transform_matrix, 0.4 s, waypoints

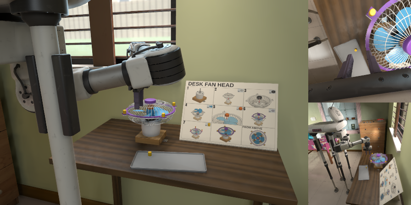R 594 -153 976, 2 4 -100, 100 3 2, 34. Base. Camera -284 -505 1234, 92 30 -26, 30 -95 -2
matrix: -0.031 0.999 0.024 0.594 0.999 0.030 0.039 -0.153 0.038 0.025 -0.999 0.976; gripper: 0.034
base: 0.000 0.000 0.000

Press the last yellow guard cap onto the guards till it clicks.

matrix: 0.361 0.932 0.040 0.560 0.930 -0.363 0.066 -0.211 0.076 0.013 -0.997 0.893
